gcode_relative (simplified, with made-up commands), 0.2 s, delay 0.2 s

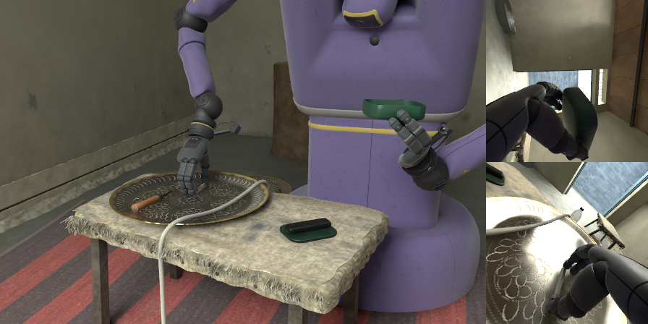R 363 -386 322, 0 1 -100, 99 -10 0, 55, tips 17 5 105, 26 76 106, 7 76 106. L 484 64 536, 24 -66 71, -94 -34 1, 71, tips 16 2 106, 26 -85 107, 7 -85 107. Camera 1345 117 688, -90 -35 -27, -36 93 -1

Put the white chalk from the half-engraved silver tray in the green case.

T1 G91 G1 X0.1 Y0.1 Z1.1 A0.0 B0.0 C0.0 S38.3
T1 M100 (thumb) 0.0 1.0 0.0
T1 M100 (index) 0.0 -1.3 -0.1
T2 G91 G1 X0.0 Y0.0 Z0.0 A0.0 B0.0 C0.0 S56.4
